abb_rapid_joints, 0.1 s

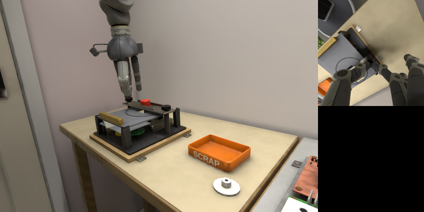R joints 7 21 17 99 -28 72 -43, 590 66 925, 0 -1 -100, 80 60 -1, 2, tips 0 -14 176, 30 99 175, 0 11 178, -30 97 175. Torso joints 625. Camera 138 -383 1028, 79 56 -25, 57 -82 -7
MoveAbsJ [6.5,21.1,17.3,99.0,-27.8,71.6,-42.9], vmax, fine, tool0;
g_MoveTo 2.1;
Set_thumb [0.0,-14.1,175.9];
Set_index [30.3,98.5,174.9];
Set_middle [0.0,11.3,178.3];
Set_ring [-30.3,97.1,175.0];
Set_torso [625.4];

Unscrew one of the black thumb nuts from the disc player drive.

MoveAbsJ [10.1,21.4,21.5,99.4,-29.1,71.6,-66.8], vmax, fine, tool0;
g_MoveTo 0.0;
Set_thumb [0.0,-9.8,174.2];
Set_index [30.3,97.6,175.3];
Set_middle [0.0,2.8,174.9];
Set_ring [-30.3,97.7,175.1];
